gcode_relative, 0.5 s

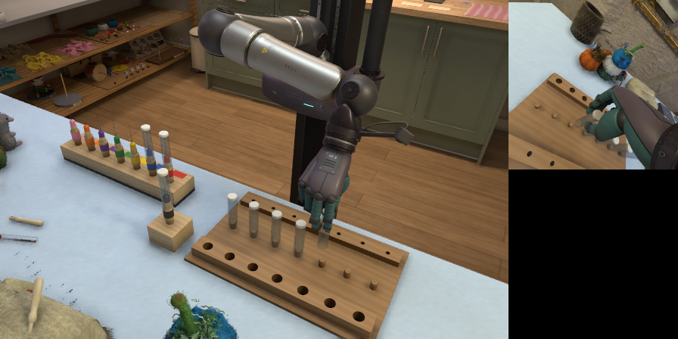R 524 374 129, 0 0 -100, 99 16 0, 12, tips 15 32 124, 24 59 126, 6 59 125, -10 40 61, -21 40 56. Base. Camera 1062 639 666, -63 -52 -58, -64 77 1

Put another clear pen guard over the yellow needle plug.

G91 G1 X10.7 Y-86.0 Z62.7 A0.0 B0.0 C0.0 S0.4
M100 (ring) 0.1 0.0 -2.3
M100 (little) -1.1 1.4 -2.6
